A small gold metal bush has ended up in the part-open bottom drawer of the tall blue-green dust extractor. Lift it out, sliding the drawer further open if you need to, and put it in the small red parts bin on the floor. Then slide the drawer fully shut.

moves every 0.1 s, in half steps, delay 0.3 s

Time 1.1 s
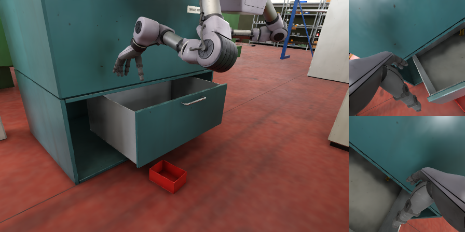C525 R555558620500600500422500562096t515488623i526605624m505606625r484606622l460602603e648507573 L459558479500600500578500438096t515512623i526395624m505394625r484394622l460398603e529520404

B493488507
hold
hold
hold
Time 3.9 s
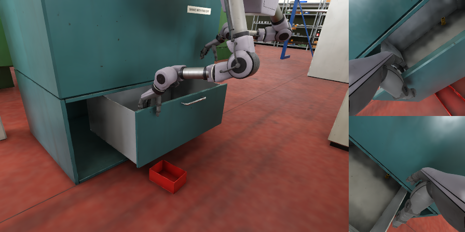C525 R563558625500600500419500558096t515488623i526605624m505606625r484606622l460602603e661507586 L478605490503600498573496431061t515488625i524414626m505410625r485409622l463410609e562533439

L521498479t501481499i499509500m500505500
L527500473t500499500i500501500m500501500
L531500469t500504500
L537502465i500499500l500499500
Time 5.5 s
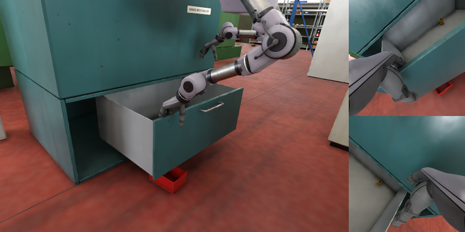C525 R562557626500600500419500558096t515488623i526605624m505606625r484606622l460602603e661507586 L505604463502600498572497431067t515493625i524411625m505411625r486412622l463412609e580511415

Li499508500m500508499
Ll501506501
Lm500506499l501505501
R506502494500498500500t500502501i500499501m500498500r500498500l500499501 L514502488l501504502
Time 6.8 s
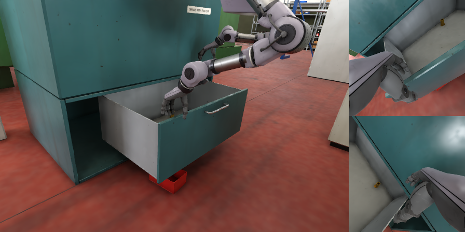C525 R559561623499599514407494535089t515496625i525599626m505601625r485599622l461598606e657515577 L507592462507599493572490432061t515493625i524418625m505418625r486417622l464414610e582506410

R486520490518470499500t500501499i500498499m500495500l501496502 L541506477485500483500t500496500i500504500m500505500r500504500l501504500
R486520492518470499500t500503500i500497500m500495500r500495500l501496502 L551524474487500484500t500496500i500504500r500504500l501505500
R484518491518468499500t500503500i500496500m500495500r500495500l501496502 L555530470487500484500t500496500i500504500m500505500r500505500l501504500
R484520489518468499500t500504500i500496500m500495500r500495500l501496501 L555536468485500483500t500496500i500504500m500504500r500504500l501504500
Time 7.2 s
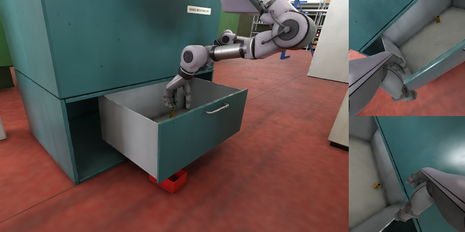C525 R556565622495596528401491511081t515499625i525596626m505596625r485595622l462595607e654520570 L512583459518597483571476434055t515490625i523420625m505420625r486420622l465418609e583503408

R484522489518468499500i500497500m500495500r500495500l501496501 L553538472484502485500t500496500i500505500m500505500r500505500l501505500
R484522489518468499500t500503500i500496500m500495500l501496501 L547544479490502490500t500495500i500504500m500504500r500504500
R482524489516470499500t500504500i500496500 L536548489t500495500i500505500m500504500r500505500l501504500
R471538483514474498500i500496500 L524552499506500506500t500495500i500504500m500504500r500504500l501504500
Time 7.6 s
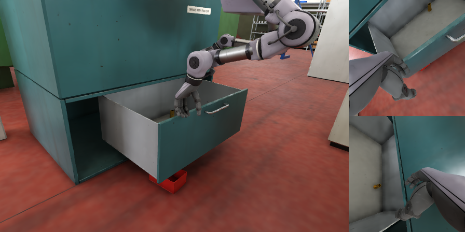C525 R552570620488591539401493486072t515503625i525591626m505590625r485589622l463589609e650524564 L524590452529592472567460437045t515485625i523425625m505425625r487425622l466424609e588502412

R457554477512476500500t500506500m500498500 L514554508514500514500t500495500i500505500m500504500r500505500l501505500
R443568470510480500500t501518499i499492500m500495499 L508552512515500517500t500494500i500504500m500504500r500504500l501504500
R437572468510484500500t500501500i500499500m500499500 L503550516515500517500t499494500i500504500m500504500r500504500l501504500
R439568470508486498500t500495500m500502500 L501546516516498515500t499494499i500504500m500504500r500504500l501504500
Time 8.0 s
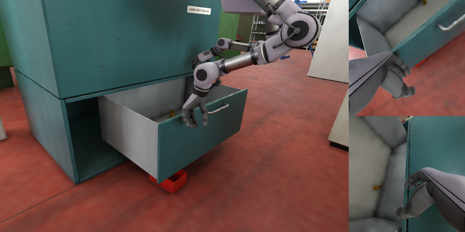C525 R547577617479586546407497465063t515507625i524587626m505586625r486586622l464586610e644528559 L531601451529592473566460437033t515479625i522431625m505431625r487431622l467430609e593503418

R445562472506488498500t499490500 L502542514514498512500t500494499i500505500m500504500r500505500l501504500
R457550479504492500500 L504534512510500510500t500495500i500504500m500505500l501504500
R469538483504494500500 L504526510508500508500r500503500
R484520491502496500500 L502514506506500506500t500501500m500499500
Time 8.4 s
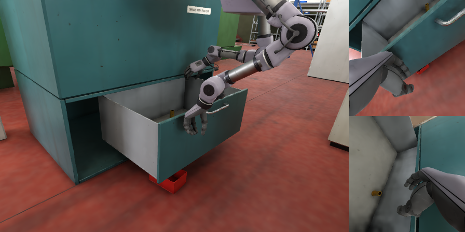C525 R533592611474583549412500453059t515511625i524585626m505585625r486586622l464586610e626536547 L532611454518597483570475433021t515472624i522436625m505436625r488436622l468435609e594504421

Lt501492498i500505499m500502500
Lt500498500i500501500m500501500
R502500500 Lt500494498i500503499
R500502500 Lt500502501i500498500
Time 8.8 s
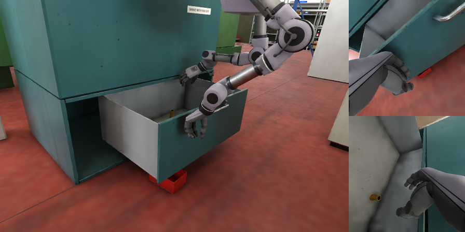C525 R527599608472582550413501450062t515508624i524585626m505586625r486586622l464586610e616538544 L532616456512599488571483432015t515469624i522439625m505438625r488439622l469438609e594506423

R500508500e500508500 L500508498e500508500
R500520500e500522500 L500522500t500503501e500522500
R502536500e500536500 L500536500e500536500
R502548500e500542500 L500546500e498544500
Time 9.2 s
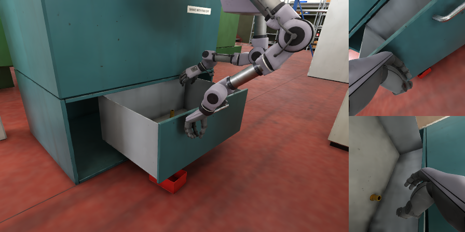C525 R527599608472582550413500450062t515508624i524585626m505586625r486586622l464586610e616538544 L532616456512599488571483432009t515465624i521441625m505440625r488439622l469438609e594506423

R500552500e498542502 L500550500e496548502
R500550500e498542502 L500550500e496546502
R498542500e500540500 L500544500e498542502
R500538500e500540500 L500538500e500540500
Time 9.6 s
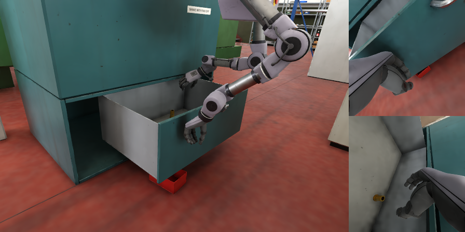C525 R527608608472582549413501450062t515508624i524585626m505586625r486586622l464586610e616545544 L532625456513599488571483432012t515467624i522440625m505440625r488439622l469438609e593513423

R500536500e500540498 L500536500e502538500
R500538500e500540500 L500538500e500540500
R500540500e500540500 L500540500e500542500
R500538500e500540500 L500538500e500540500
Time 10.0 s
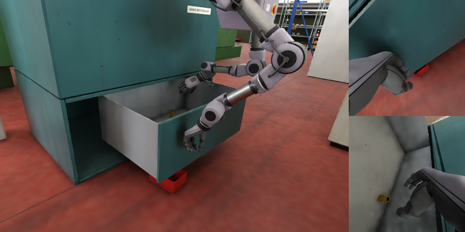C525 R527617608472582549413501450062t515508624i524585626m505586625r486586622l464586610e616554544 L532635456512599488571483432012t515467624i522440625m505440625r488439622l469438609e593523424

R500534500e502540498 L500534500e502538498
R500526500e502538498 L500526500e504532496
hold
hold
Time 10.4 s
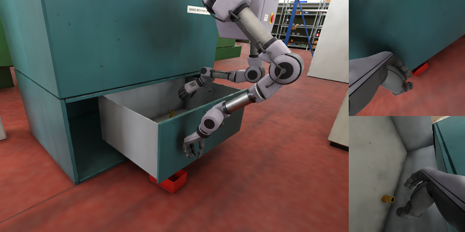C525 R527626608472582549413501450062t515508624i524585626m505586625r486586622l464586610e616563544 L532643456513599488571483432012t515467624i522440625m505440625r488439622l469438609e593532424

hold
hold
hold
R484512511 Lt500499500m500501500r500502500l500502500
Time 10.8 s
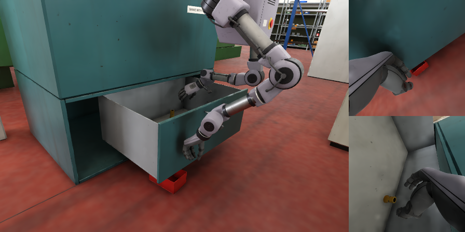C525 R527628608472582549413500450062t515508624i524585626m505586625r486586622l464586610e616568544 L532645456513599488571483432012t515467624i522440625m505440625r488439622l469438609e594536423

R467524525 Lt500496500i500504500m500504500r500504500l501504500
R453528537 Lt500495500m500505500r500506500l501505500
R445532542502500500500 Li500504500m500505500r501506500l501505500
R447534540 Lt500496500i500504500m500505500r501506500l501505500
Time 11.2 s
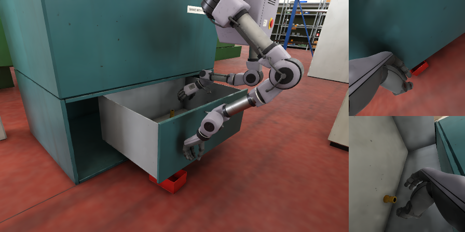C525 R525630609472582549413501450062t515508624i524585626m505586625r486586622l464586610e615568545 L532645456513598488571483432011t515466624i522440625m505441625r488440622l469439609e594536423

R453532537 Lt500496500i500504500m500505500l501505500
R461526531 Lt500496500i500504500
R469520525 Lt500497499i500502499m500501499
R484510511500498500500 Lt502483494i499509497m500505498
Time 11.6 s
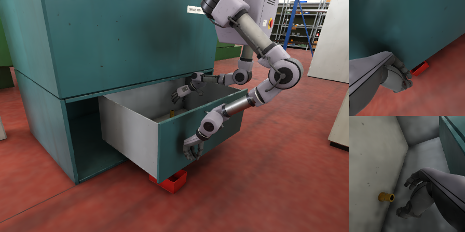C525 R514637618472582550413501450062t515508624i524585626m505586625r486586622l464586610e603569554 L532645456512599488571483432000t515461624i521445625m505447625r489448622l470446610e594536423

Lt504469484i499517492m500509495
Lt503476489i499513495m500507497
R502502498 Lt502486494i499509496m500504498
Lt501497499i500504499m500501500
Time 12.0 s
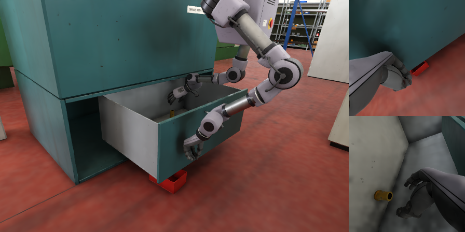C525 R508640622472582550414501449062t515508624i524585626m505586625r486586622l464586610e594568560 L532645456512599488571483432000t515456624i521448625m505450625r489449622l471448609e594536423

R498504502 Lt500502500i500501500m500501500
R492524504 Lm500501500
R488550504t500502500i500499500m500498500r500498500l500499500 Lm500501500
R484568507t500504500m500499500r500497500l500498500
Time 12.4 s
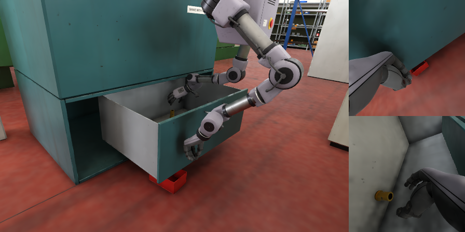C525 R508641622472582550414501449062t515508624i524585626m505586625r486586622l464586610e594568560 L532645456513599488571483432000t515456623i521447626m505450625r489449622l471448609e594536423

R482572509500502500500t501515499i500493500m500496500r500495500l501495500 Lt500498499
R482564513t500502500i500498500m500497500r500498500l500499500 Li500502499
R486552514t499500500m500499500r500497500l501497500
R492540512t500497500i500499500m500497500r500498500
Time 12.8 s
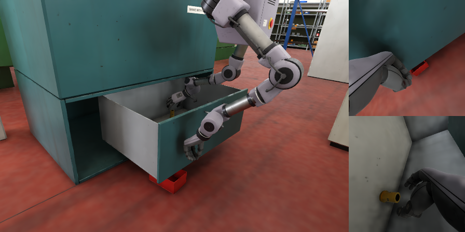C525 R505653623472582550414501449059t515510624i524584626m505585625r486584622l464584610e588567565 L532645456513599488571483432000t515458623i521447626m505450625r489449622l471448609e594536423

R494528510
R498514508
hold
Lm500500499
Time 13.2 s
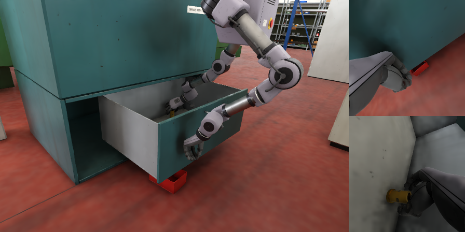C525 R502663626472582551413501450052t515514624i524581626m505581625r486581622l465580610e575561578 L532645456512599488571483432000t515458623i521447625m505450625r489449622l471448609e594536423

Rt500501500i500498500m500499500r500499500l500501500
Rt500504500i500495500m500495500r500495500l501497500 Lt500497500
R500500500t500508500i499492500m500492500r501492500l501494500 Li500502499m500501500
Rt500510500i499490500m500490500r501490500l502491500
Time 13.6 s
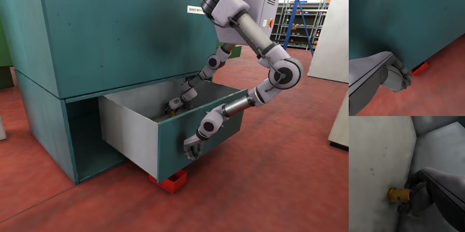C525 R502664627472582550413501450050t515514624i523580626m505580625r486580622l465580610e568555585 L532645456513599488571483432000t515458623i521447625m505450625r489449622l471448609e594536423

Rt500511500i499489500m500489500r501489500l502491500
Rt500503501i499494500m500489500r501489500l502491499
Rt500495500i500496500m500495500r500495500l502491499
Rt500501499m500500499r500495500l501495500
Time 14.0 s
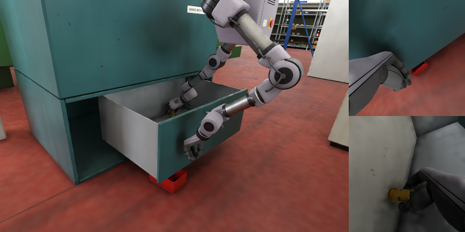C525 R502664627472582550413501450033t515522624i523570626m505570625r487571622l467573610e568555585 L532645456513599488571483432000t515457624i521447625m505450625r489449622l471448609e594536423

Rt501517495i499489497m500498498r500496500l501495500
Rt503535489i499482494m500493497
Rt505544481i498475490m500489496
Rt506539482i498474489m500492497
